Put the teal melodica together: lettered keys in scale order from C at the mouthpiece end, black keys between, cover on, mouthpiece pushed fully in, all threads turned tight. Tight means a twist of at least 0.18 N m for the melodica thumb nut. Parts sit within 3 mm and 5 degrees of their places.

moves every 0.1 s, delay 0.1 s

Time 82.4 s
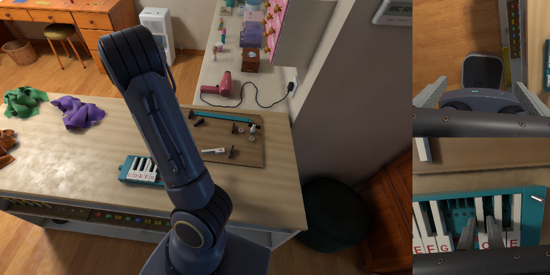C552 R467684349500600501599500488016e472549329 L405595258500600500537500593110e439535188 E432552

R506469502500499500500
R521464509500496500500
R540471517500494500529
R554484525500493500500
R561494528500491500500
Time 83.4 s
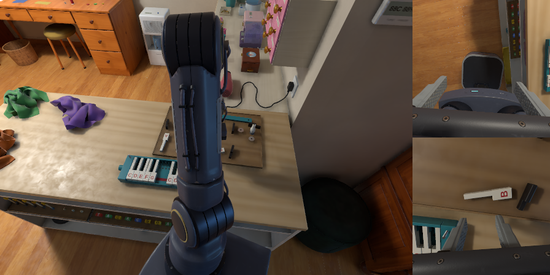C552 R509671369500600501600500510045e498544330 L405595258500600500537500593110e439535188 E432552

R523516509500497500500
R510512504
hold
hold
hold
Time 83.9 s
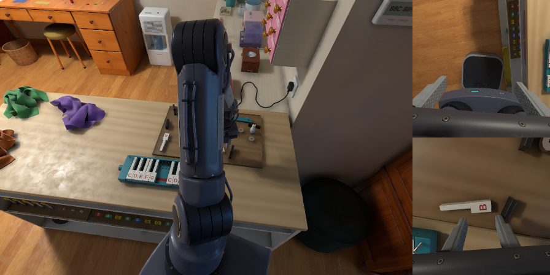C552 R518676373500600500599500513045e500549338 L405595258500600500537500593110e439535188 E432552

R501509499
R502519499
R501522499
R501518499
R500514498
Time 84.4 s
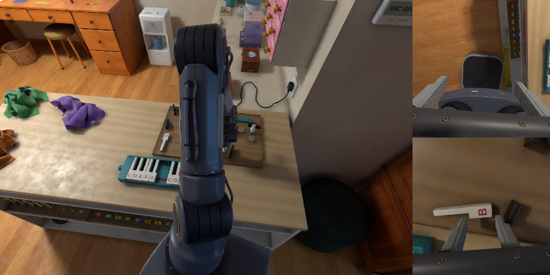C552 R518682373500600500599500513045e500553343 L405595258500600500537500593110e439535188 E432552

R500510499
R500505499
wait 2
R501499499500500500460
R501499499500500500460
R501499499500500500460
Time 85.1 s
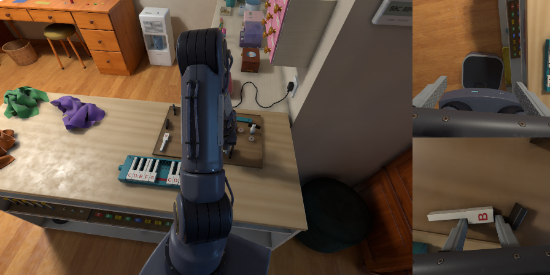C552 R518687373500600500599500513045e501557346 L405595258500600500537500593110e439535188 E432552

hold
hold
R500499499500500500490
R500499499500500500490
R500499499500500500490
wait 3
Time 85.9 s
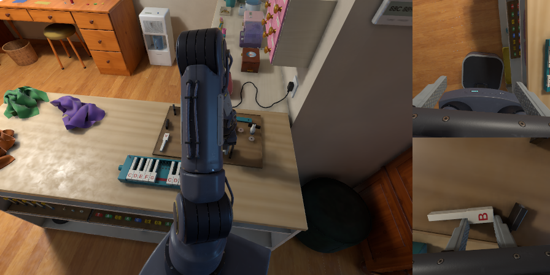C552 R518687373500600500599500513039e501557346 L405595258500600500537500593110e439535188 E432552

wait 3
R501485498e495490491
R498471497501502500500
R487460492501512500500
R475460485500524500500
R461473478500536500500
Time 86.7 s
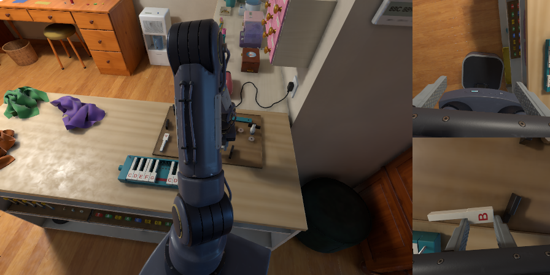C552 R514675371500600501600500502039e498550339 L405595258500600500537500593110e439535188 E432552

R451489472499543500500
R448498471499546500500
R448500471500548501500
R449500471501548501500
R449499471500548501500
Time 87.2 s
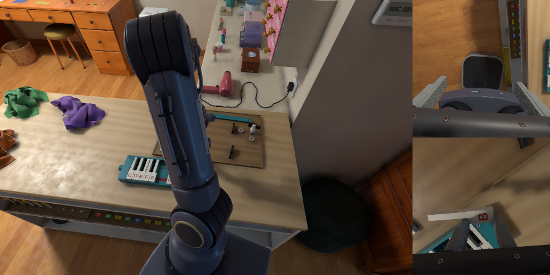C552 R490671358500600500572500431039e486542324 L405595258500600500537500593110e439535188 E432552

R448499471500548501500e450503466
R448500471500547501500e448507461
R451505472501541501500e453510463
R459510477501533501500e461513473
R472517484500523501500e471515491
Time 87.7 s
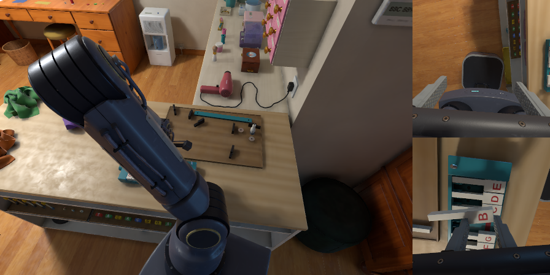C552 R466671345500600501508501400039e461544307 L405595258500600500537500593110e440535188 E432552

R486520492499512501500e484514508
R497514497e494508512
Re499503505
hold
hold
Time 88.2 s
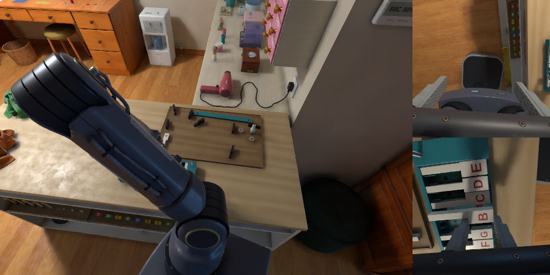C552 R458679341500600500485500401039e452549307 L405595258500600500537500593110e440535188 E432552

R500502500500500499500
R499505501
R500506501
R501506501
R502506500500498500500
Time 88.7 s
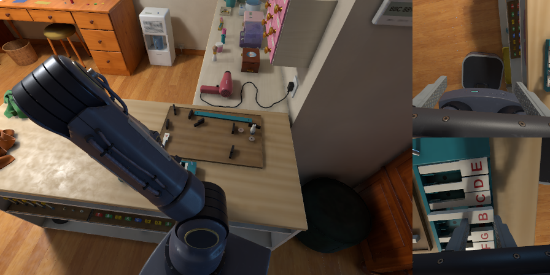C552 R458681341501600500485500401039e451551308 L405595258500600500537500593110e440535188 E432552

R502506500500496500500
R502506500
R501506499
hold
hold
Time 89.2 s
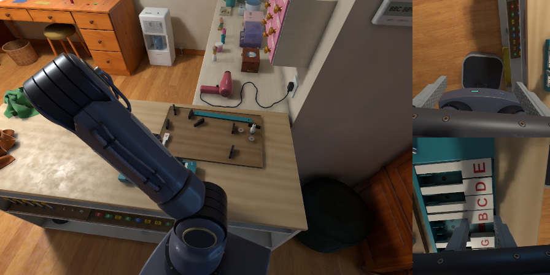C552 R459684341501600500489500401039e451553312 L405595258500600500537500593110e440535188 E432552

hold
R501500499500500500510
R501500499500500500507
hold
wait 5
R500486501500496500500
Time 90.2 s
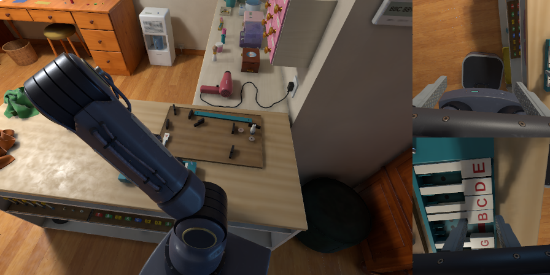C552 R459684341501600500489500401046e451553312 L405595258500600500537500593110e440535188 E432552

R500472506500490500500
R498468521500476500500
R497476537500462500474
R496487546500453500500
R496495548500451500500
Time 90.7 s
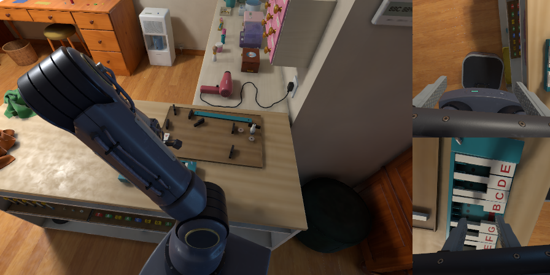C552 R458673350501600500521500402046e456548309 L405595258500600500537500593110e440535188 E432552

R496498548500450500500
R497499547500452500500
R496499548500453500500
R496501547500456500500
R497507537500468500500
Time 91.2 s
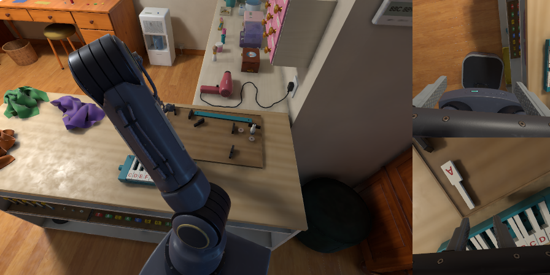C552 R456672372501600500584499446038e462552326 L405595258500600500537500593110e440535188 E432552

R499511524500480501500
R499508511500491501500
R500503503501497500500
hold
hold
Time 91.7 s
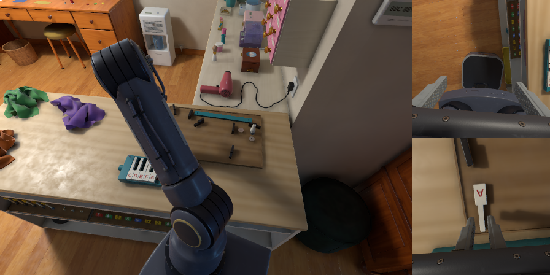C552 R454676386501600500599499485020e463558335 L405595258500600500537500593110e440535187 E432552

R500508498500501501500
R500518498
R501522499
R501519500
R500514499
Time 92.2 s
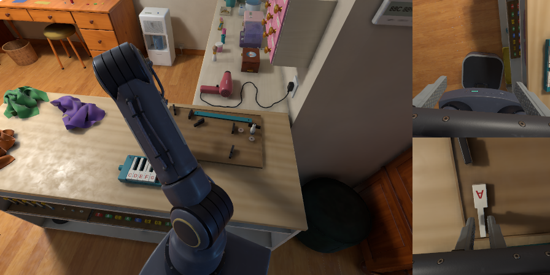C552 R454682386500600500599500485020e462562338 L405595258500600500537500593110e440535188 E432552

R500510499
hold
R501501499
hold
R501499498500500500480
hold
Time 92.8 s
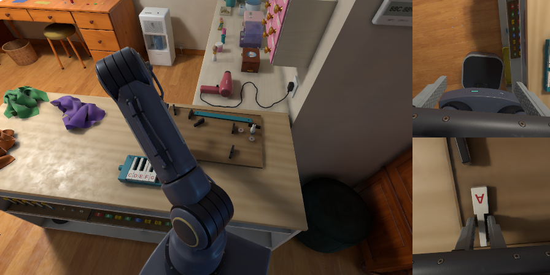C552 R454687386500600500599500485020e461565340 L405595258500600500537500593110e440535188 E432552

hold
hold
hold
hold
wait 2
R500484499500497501500
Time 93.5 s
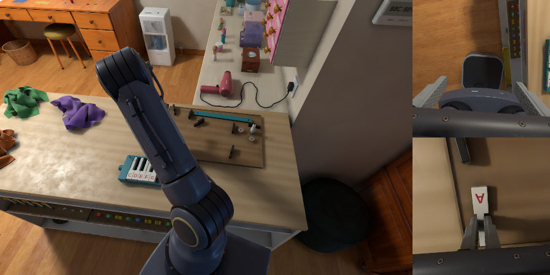C552 R454687386500600500599500485009e461565340 L405595258500600500537500593110e440535188 E432552

R500471497500491501500
R501468492501475500500
R502475487501459499500
R502483483500451499500
R502490480499450500500
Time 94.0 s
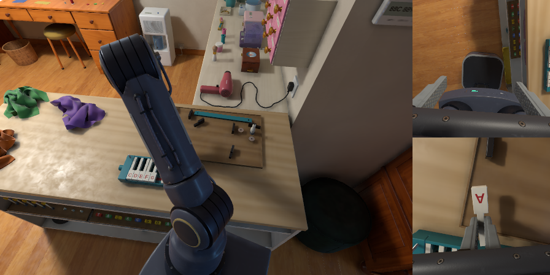C552 R455676383500600501598500518009e468556335 L405595258500600500537500593110e440535188 E432552

R502495479500450500500
R503497479500449500500
R502499480500450500500
R502499480500451500500e511494498
R502499480500450500500
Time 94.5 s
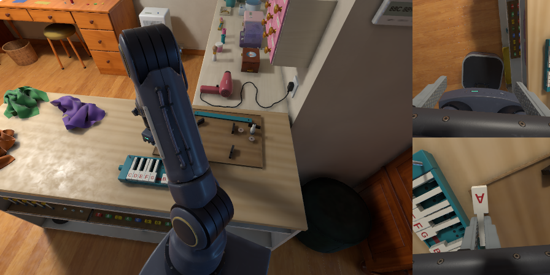C552 R456674372499600500537500593009e478550334 L405595258500600500537500593110e439535188 E432552

R502499480500450500500
R502500480501449500500
R502499479501449500500
R502499478500449500500
R503499478500449500500
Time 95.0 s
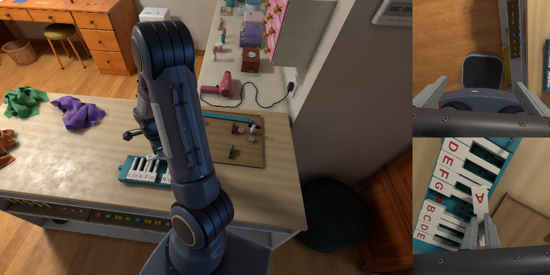C552 R456674362500600501450499587009e484548333 L405595258500600500537500593110e439535188 E432552

R503501477500449500500
R502504477500451500500
R502510479500458500500
R502513484500470500500
R501510490500482500500
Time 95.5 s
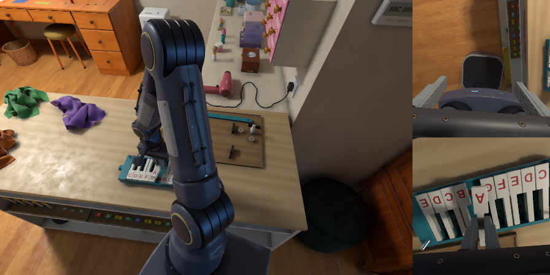C552 R457677352500600500402500521009e488547334 L405595258500600500537500593110e439535188 E432552

hold
hold
hold
R501502500
R501505501
R501506500
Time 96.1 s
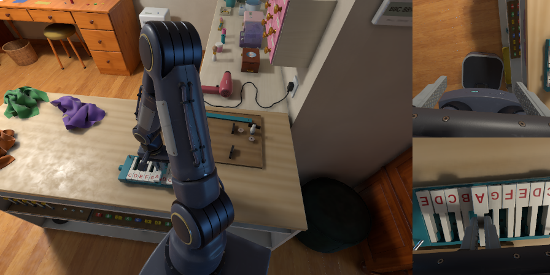C552 R457679350500600500401500512009e487549336 L405595258500600500537500593110e439535188 E432552

R501504500
R501503499
R501503500
hold
hold
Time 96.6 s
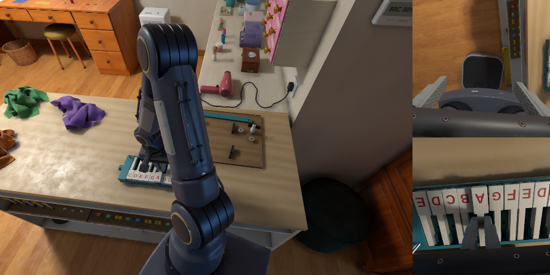C552 R458682351500600500401500512009e485551337 L405595258500600500537500593110e439535188 E432552

hold
R501501500
R501504500
R500506500499500500500
R500506499
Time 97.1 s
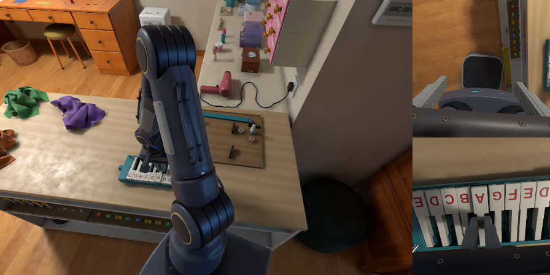C552 R458683351499600500401499512009e484551338 L405595258500600500537500593110e439535188 E432552

hold
hold
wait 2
R501501499500500500510
R501501499500500500507
hold
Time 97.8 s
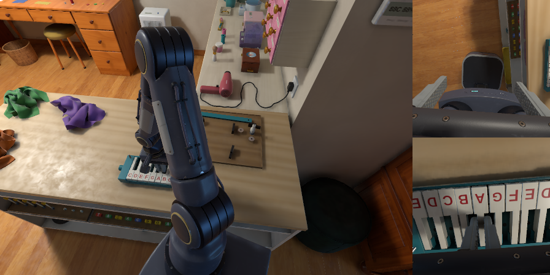C552 R457684351500600500401500512010e483552339 L405595258500600500537500593110e439535188 E432552

hold
hold
hold
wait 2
R500486500500502500500
R500473504500505500500
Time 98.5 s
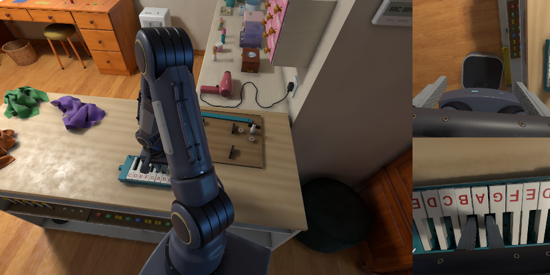C552 R458685351500600499401500512016e483553339 L405595258500600500537500593110e439535188 E432552

R500468520500516500500
R500475537500527500530
R498484552500536500500
R498493559500541500500
R498499562501544500500
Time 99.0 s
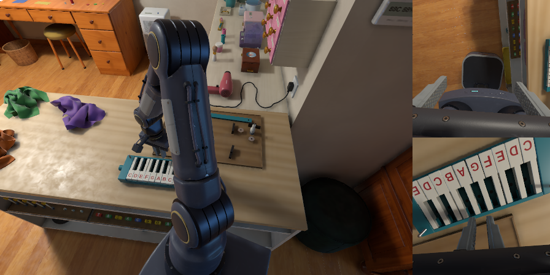C552 R457672365499600500411500545016e490549336 L405595258500600500537500593110e439535188 E432552

R499500562501544500500
R499499559501543500500
R499499560501542500500
R499500556501536500500
R499502548500529500500
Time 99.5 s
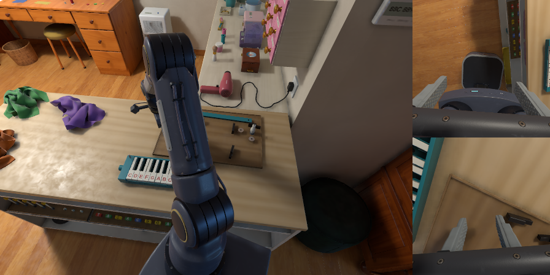C552 R456672393500600500462500592046e483560346 L405595258500600500537500593110e439535188 E432552

R500506534500520500500
R500510520501511500500
R500507510501505500500
hold
R500499499
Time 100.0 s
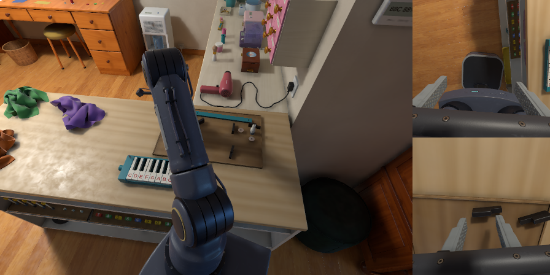C552 R456676413500600500500500600046e478571353 L405595258500600500537500593110e440535187 E432552

hold
hold
hold
R500510499e494506501
R500520499500499500500
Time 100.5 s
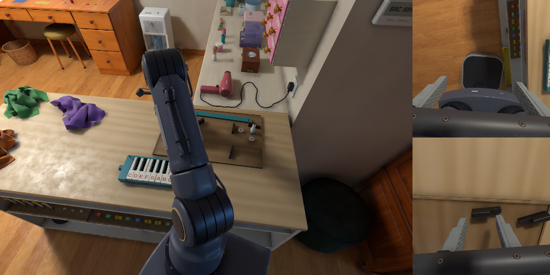C552 R455676413500600500500500600046e478571354 L405595258500600500537500593110e439535187 E432552

R499522498
R500515499
hold
R501501499
hold
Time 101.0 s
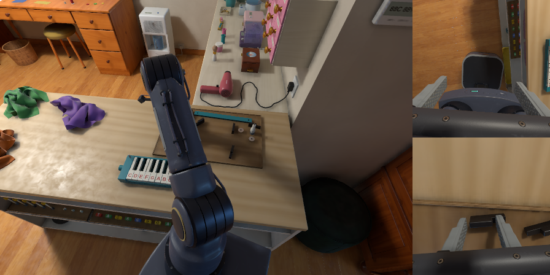C552 R455684413500600500500500600046e476576356 L405595258500600500537500593110e440535187 E432552

R501499499500500500460
R500499499500500500460
R500499499501500500460
hold
R501499499500500500463
hold
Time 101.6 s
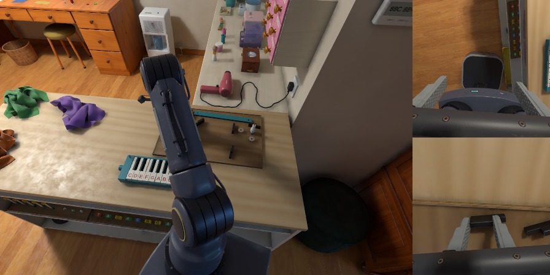C552 R455684413500600501500499600036e476576356 L405595258500600500537500593110e440535187 E432552

hold
hold
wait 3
R498484493
R494471485501501500500
R486471466502502500500
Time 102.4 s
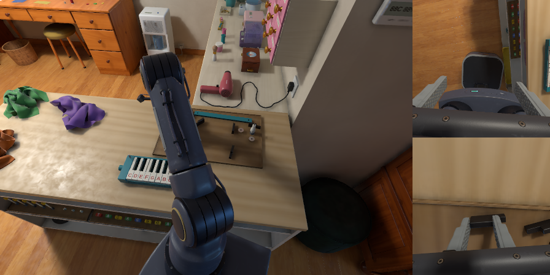C552 R455683412500600500500500600036e476574355 L405595258500600500537500593110e440535187 E432552

R480482448502503500500
R475490438503504500500
R474493435503505500500
R474494435502505499500
R474495435502504499500
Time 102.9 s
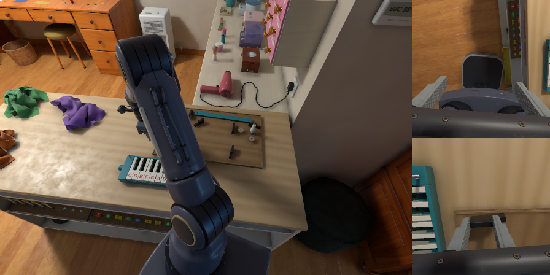C552 R443674384500600506507494600036e473557340 L405595258500600500537500593110e440535188 E432552

R475496438502504500500
R478497445502504500500
R484502458
R489507470501501500500
R495506486
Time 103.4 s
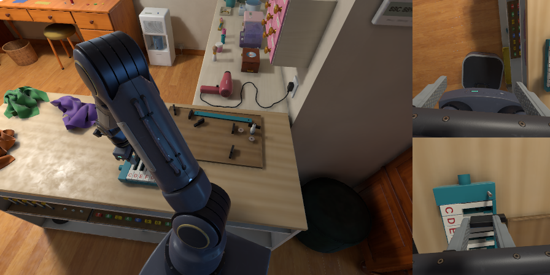C552 R432673357501600509512491599036e465549324 L405595258500600500537500593110e440535188 E432552

hold
hold
hold
R500499499
R500500499
R500504499
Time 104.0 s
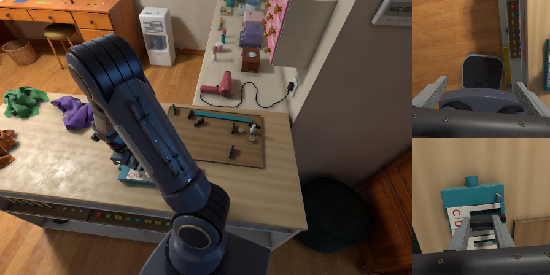C552 R431675354501600509513491599036e463550322 L405595258500600500537500593110e440535188 E432552

R500508499
R501509499500500499500
R501507499
R500504498
R500502497499500501500
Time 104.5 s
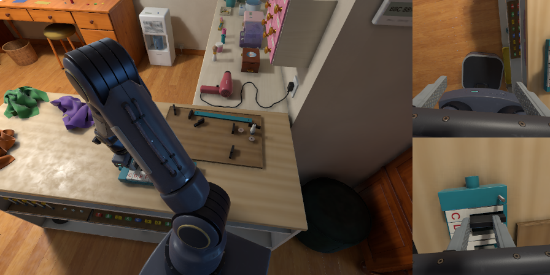C552 R431678354502600509513491599036e460552323 L405595258500600500537500593110e440535188 E432552

R501503497497500501500
R501505499495500501500
R501506500494500501500
R501506500494500501500
hold
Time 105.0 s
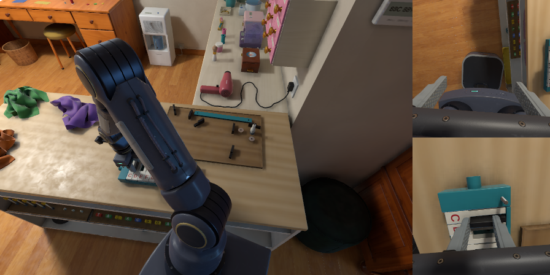C552 R431681354501600503513497599036e461554328 L405595258500600500537500593110e440535188 E432552

hold
hold
R500500499500500500510
R500500499500500500506
hold
hold
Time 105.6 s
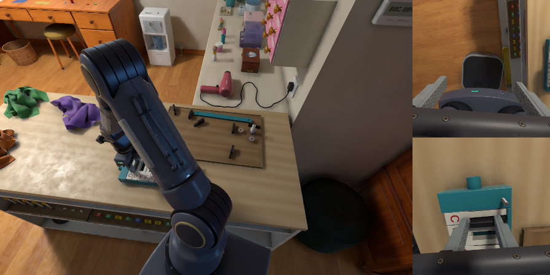C552 R431682354500600500513500599046e462555330 L405595258500600500537500593110e440535188 E432552

R501499500
hold
hold
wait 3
R502486501
R505474506
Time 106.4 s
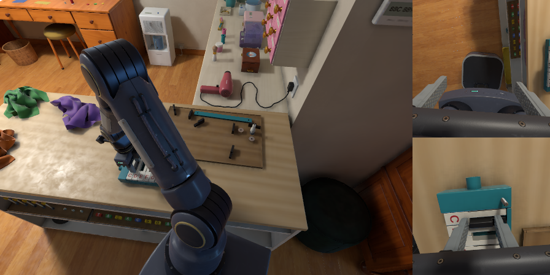C552 R431682354500600500513500599042e462555330 L405595258500600500537500593110e440535188 E432552

R515471520
R525478535500501500505e522493507
R532489547
R535496552
R537499552500501499500
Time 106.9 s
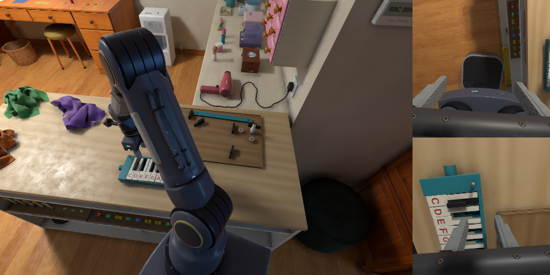C552 R438672365500600500514500599042e472551332 L405595258500600500537500593110e440535188 E432552

R536499551
R536499551501501500500
R537499553
R536499552500501500500
R536499551500501500500
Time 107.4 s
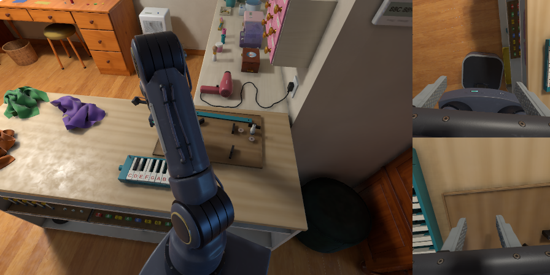C552 R456671392501600500515500599047e480558343 L405595258500600500537500593110e440535188 E432552

R536499552
R535499550501501500500
R533500547
R529503541501501500500
R520509528
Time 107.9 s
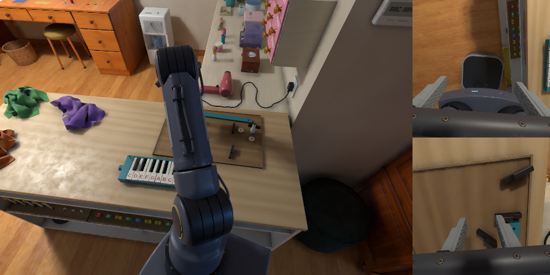C552 R474671419501600499516500599047e486571356 L405595258500600500537500593110e439535187 E432552

R512513516
R505510506
hold
hold
hold
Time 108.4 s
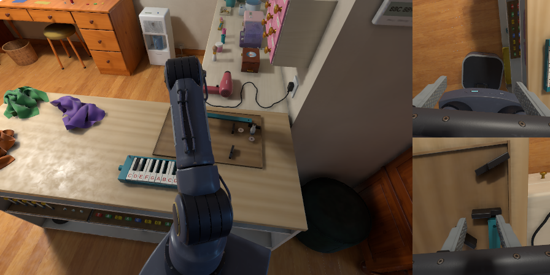C552 R482676430501600500517500599047e489580361 L405595258500600500537500593110e439535187 E432552

R501510499
R502520499500499501500
R502522499
R501515499
R500507499
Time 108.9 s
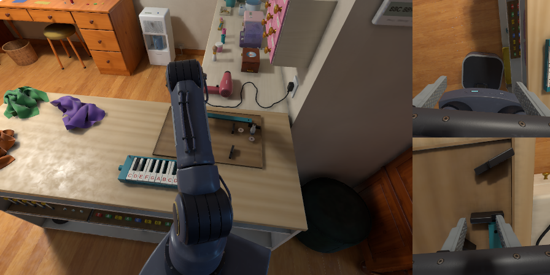C552 R482682430500600500516500599047e489584363 L405595258500600500537500593110e439535187 E432552

R501502498
R501499499
R501499499501500500460
R500498499501500500460
R500498499500500500460
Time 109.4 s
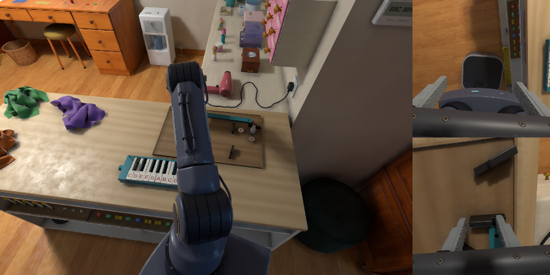C552 R482685430500600500516500599047e489585363 L405595258500600500537500593110e439535187 E432552

hold
R501499499500500500463
hold
hold
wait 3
R497487493
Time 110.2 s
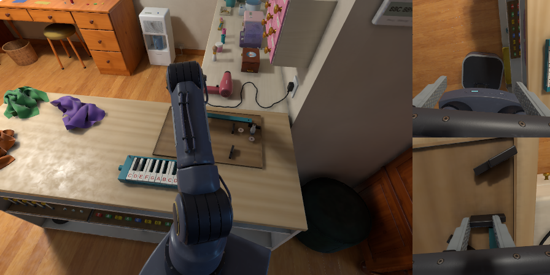C552 R482685430500600500516500599036e489585363 L405595258500600500537500593110e439535187 E432552

R492476485
R482475469501500500500
R474484453501499500500e485459473
R468490444502499499500e483461470
R466493440502499499500e485464469
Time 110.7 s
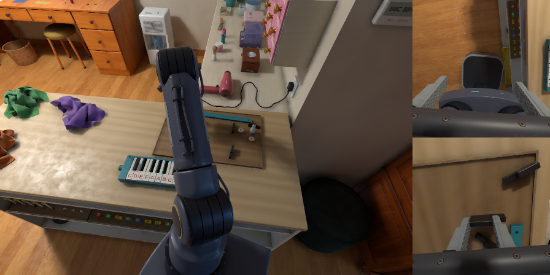C552 R474676415500600502515498599036e486571355 L405595258500600500537500593110e439535187 E432552

R468495441501499500500e487470471
R466495440501498500500e486473471
R466494441502499500500
R466494441502499500500
R466495440502499500500
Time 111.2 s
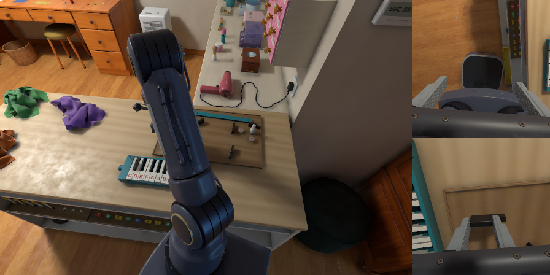C552 R456674386500600506514494599036e479555340 L405595258500600500537500593110e439535188 E432552

R467495441
R469495445501499499500
R473497452501499499500
R480503464501499500500
R487507476
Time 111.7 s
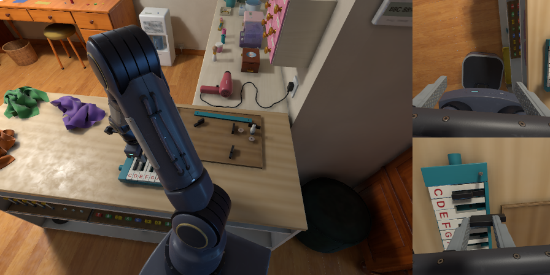C552 R440672358501600509512491599036e470547325 L405595258500600500537500593110e440535188 E432552

R494506487
R498502495
hold
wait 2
R501504499
R502509499
